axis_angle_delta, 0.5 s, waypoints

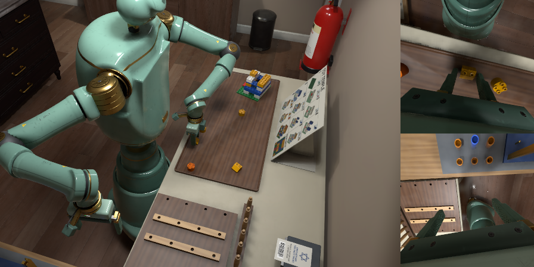R 158 -562 225, 0 0 -100, -99 -17 0, 110. L 272 36 29, 1 1 -100, -1 100 1, 44. Base. Camera 546 -927 1091, -18 68 -72, 96 28 2

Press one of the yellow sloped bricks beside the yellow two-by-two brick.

right position: 0.0 0.0 0.0
left position: -0.1 0.0 -0.2; rotation: -0.73 -0.68 0.06 0.1; gripper: 0.0
base: 0.0 0.0 0.0
